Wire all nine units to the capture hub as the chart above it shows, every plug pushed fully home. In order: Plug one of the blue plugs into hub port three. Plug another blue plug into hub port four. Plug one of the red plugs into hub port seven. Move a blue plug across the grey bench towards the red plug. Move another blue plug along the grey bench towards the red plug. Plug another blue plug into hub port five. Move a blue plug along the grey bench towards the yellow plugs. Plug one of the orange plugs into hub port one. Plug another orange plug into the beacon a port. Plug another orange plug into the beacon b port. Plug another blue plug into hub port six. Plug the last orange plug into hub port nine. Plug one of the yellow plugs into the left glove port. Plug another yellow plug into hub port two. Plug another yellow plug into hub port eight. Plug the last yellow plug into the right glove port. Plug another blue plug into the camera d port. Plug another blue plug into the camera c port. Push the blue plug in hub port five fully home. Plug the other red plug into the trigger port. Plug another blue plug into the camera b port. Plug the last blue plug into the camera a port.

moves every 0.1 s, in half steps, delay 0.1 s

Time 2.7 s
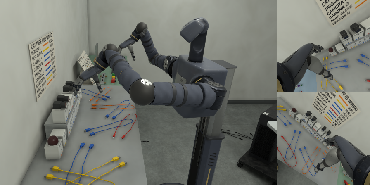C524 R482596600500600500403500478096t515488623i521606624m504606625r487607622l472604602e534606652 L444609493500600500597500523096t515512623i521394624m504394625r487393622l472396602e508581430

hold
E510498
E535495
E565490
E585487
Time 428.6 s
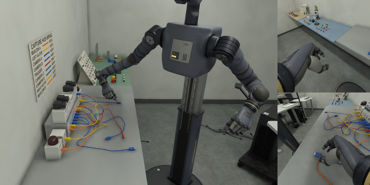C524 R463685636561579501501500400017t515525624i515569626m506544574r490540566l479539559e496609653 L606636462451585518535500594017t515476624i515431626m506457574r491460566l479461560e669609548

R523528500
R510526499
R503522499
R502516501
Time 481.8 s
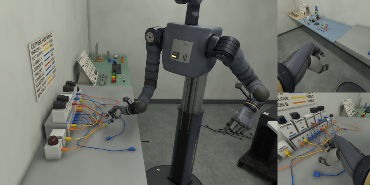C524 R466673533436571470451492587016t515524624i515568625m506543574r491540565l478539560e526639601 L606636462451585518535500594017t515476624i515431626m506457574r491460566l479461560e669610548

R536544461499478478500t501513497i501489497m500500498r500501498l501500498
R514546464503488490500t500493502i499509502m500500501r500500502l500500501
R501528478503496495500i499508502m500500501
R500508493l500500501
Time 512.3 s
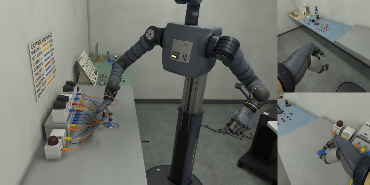C524 R464662507535582455415508448001t516534624i516559626m506540564r491538559l480538554e474614622 L606636462451585518535500594017t515476624i515431626m506457574r491460566l479461560e669610548

R474492513497544501500
R474492513497544501500
R474492513499544502500e538530485
R475494511499544502500e536530477
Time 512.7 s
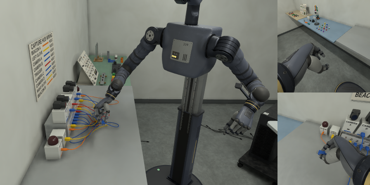C524 R457660509517581444402507480001t516534624i516559626m506540564r491538559l480538554e483622622 L606636462451585518535500594017t515476624i515431626m506457574r491460566l479461560e669610548

R475496511499544502500e539532472
R478496510499544502500e538530466
R478496510501544503500e534526460
R476496509501544503500e532524456
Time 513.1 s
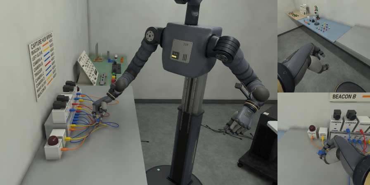C524 R451658512496581441401505514001t516534624i516559626m506540564r491538559l480538554e491628617 L606636462451585518535500594017t515476624i515431626m506457574r491460566l479461560e669609548

R477496508498544503500e528522451
R477498508500544504500e524518449
R476498509501544503500
R476498509501544503500
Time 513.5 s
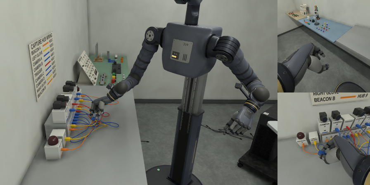C524 R445657515475580445411503546001t516534624i516559626m506540564r491538559l480538554e498633607 L606636462451585518535500594017t515476624i515431626m506457574r491460566l479461560e669610548

R476498509501544503500
R475500507500544500500
R475500507502544501500e502498439
R474500508501544503500e497494441
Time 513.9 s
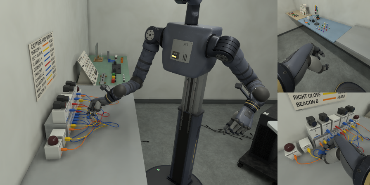C524 R438657517457580457432503573001t516534624i516559626m506540564r491538559l480538554e502635594 L606636462451585518535500594017t515476624i515431626m506457574r491460566l479461560e669609548

R472500509501544503500e496490438
R473502507502544501500e496486435
R473502507502544501500e491482435
R468504507500544500500e485478438
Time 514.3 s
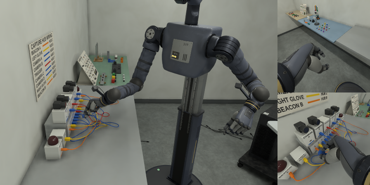C524 R432657520444579475460501592001t516534624i516559626m506540564r491538559l480538554e501633580 L606636462451585518535500594017t515476624i515431626m506457574r491460566l479461560e669609548

R460508509500538500500
R452510512502530501500
R447516511500518500500
R447518509
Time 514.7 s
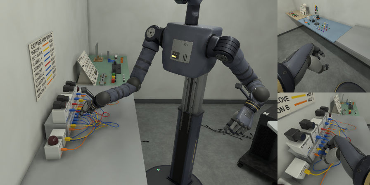C524 R423659522439579492488500599001t516534624i516559626m506540564r491538559l480538554e497627568 L606636462451585518535500594017t515476624i515431626m506457574r491460566l479461560e669610548

R467512506
hold
hold
hold
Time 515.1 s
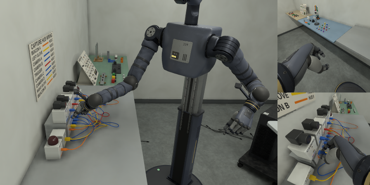C524 R415662524439579494491501600001t516534624i516559626m506540564r491538559l480538554e493625566 L606636462451586518535500594017t515476624i515431626m506457574r491460566l479461560e669610548

R500500500
hold
R497500501
R495500501
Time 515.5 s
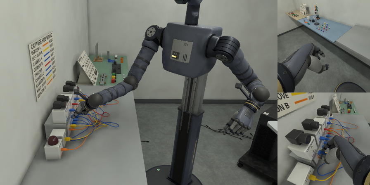C524 R416662524439579494491501600001t516534624i516559626m506540564r491538559l480538554e493625566 L606636462451585518535500594017t515476624i515431626m506457574r491460566l479461560e669610548

R491500500
R488502500
R488502500
R491500500
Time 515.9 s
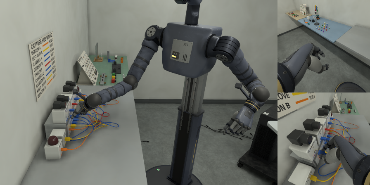C524 R414662524439579494491501600001t516534624i516559626m506540564r491538559l480538554e492624566 L606636462451585518535500594017t515476624i515431626m506457574r491460566l479461560e669609548

R493498500
R493500500
R491500500
R489500499500502500500
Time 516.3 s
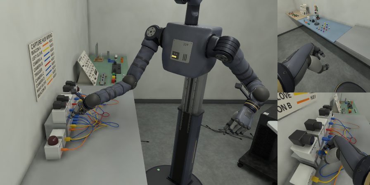C524 R412662524439579494491501600001t516534624i516559626m506540564r491538559l480538554e491623565 L606636462451585518535500594017t515476624i515431626m506457574r491460566l479461560e669609548

R489500499
hold
R492502498
hold
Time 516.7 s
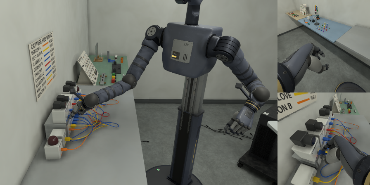C524 R411662523439579494492501600001t514534624i515560626m506540564r491538559l480538554e490622564 L606636462451585518535500594017t515476624i515431626m506457574r491460566l479461560e669610548

R494502499500500500500
hold
hold
R494502494500504500500
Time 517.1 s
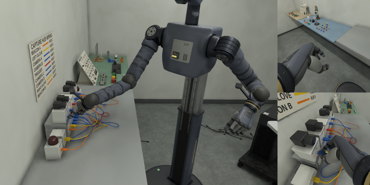C524 R411662523439579495492501600001t513535624i515560626m506540564r491538559l480538554e490622564 L606636462451585518535500594017t515476624i515431626m506457574r491460566l479461560e669610548

R493502492500510500500
R490502490500512500500
R485502489500512500500
R484502488500510500500
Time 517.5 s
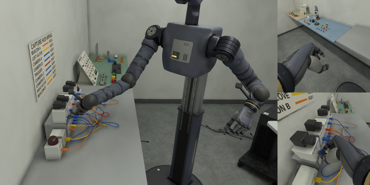C524 R411662523439579499499500600000t512535623i515561626m506540564r491538559l480538554e489619560 L606636462451585518535500594017t515476624i515431626m506457574r491460566l479461560e669609548

R483500490500508500500
R480502491
R479504493
hold
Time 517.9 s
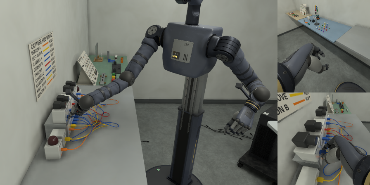C524 R409662522439579503505500600000t511539622i515565627m506540564r491538559l480538554e486614555 L607636462451585518535500594017t515476624i515431626m506457574r491460566l479461560e669610548

hold
hold
R494504499499496502500t507526487i507462484l500500501
R502504501499494502500t502509497i502486497l500500501
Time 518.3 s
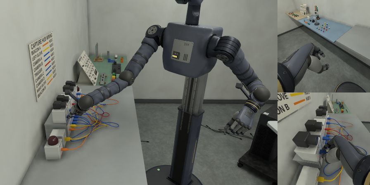C524 R409661521439579503505500600000t511540622i515565627m506540564r491538559l480538554e486613554 L607636462451585518535500594017t515476624i515431626m506457574r491460566l479461560e669610548

R502504501500492500500t499500500i500501500l501500500
R501504503498492499500t499499500i499503500l500500499
R500502504498492499500t499498499i499504499
R500502507500492500500t500497499i500504499
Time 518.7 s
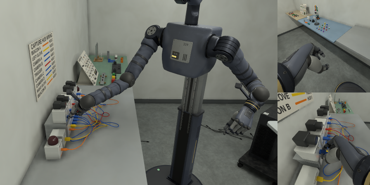C524 R409662522439579500501501600001t511537623i515567627m506540564r490538559l480538554e488617558 L606636462451585518535500594017t515476624i515431626m506457574r491460566l479461560e669610548

R500500507502490501500t501492501i500502499m500501504r500500502l501500502
R500500507500490500500t503491502i500499500m501501506r500501505l500501504
R500492504500492500500t504491502i500497500m501502508
R504484500t503497501m500502505l500500502
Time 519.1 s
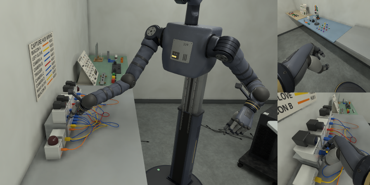C524 R410662523439579496494501600010t512530623i514570626m506541567r491538561l479538555e489620562 L606636462451585518535500594017t515476624i515431626m506457574r491460566l479461560e669610548

R514470499i500497499m500502504r500500502l500500502
R527460502m500502503r500501502
R539454504t500501500m500501502
R545454505l500501501
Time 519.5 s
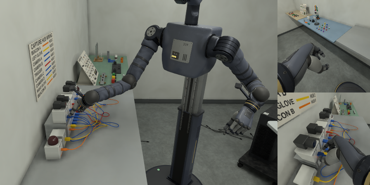C524 R413656523439579495492500600013t515527624i515567625m506543573r491539564l479538558e491623564 L606636462451585518535500594017t515476624i515431626m506457574r491460566l479461560e669609548

R529472505m500500501r500501501
hold
R498502499
hold
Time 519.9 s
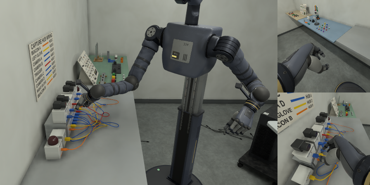C524 R419649524439579495492500600013t515527624i515567625m507543574r491540566l479539559e494625566 L606636462451585518535500594017t515476624i515431626m506457574r491460566l479461560e669609548

hold
hold
R510490506498490496500t500497500i500503500e499508522
R520484514495480493500e502520545
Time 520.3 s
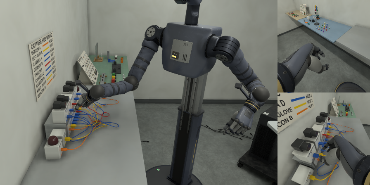C524 R419649524439579495492500600013t515527624i515567625m507543574r491540566l479539559e494625566 L606636462451585518535500594017t515476624i515431626m506457574r491460566l479461560e669610548

R515486522494470487500
R508492526491462483500
R507492527491458483500
R510492531491456483500
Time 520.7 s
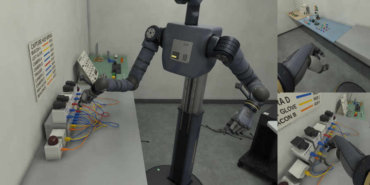C524 R422647527449583478471507595017t515524624i515569625m507543574r491540566l479539559e494630578 L606636462451585518535500594017t515476624i515431626m506457574r491460566l479461560e669610548

R511490534493456484500
R512490535494456483500
R515490538494456483500e496500576
R518488540495456485500e496496580
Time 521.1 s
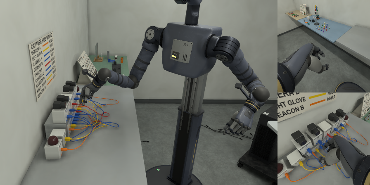C524 R426645534471587460442518580017t515524624i515569625m507543574r491540566l479539559e495632594 L606636462451585518535500594017t515476624i515431626m506457574r491460566l479461560e669610548

R523488545495456485500
R526488547496456484500
R528486548496454486500
R530486545497456489500
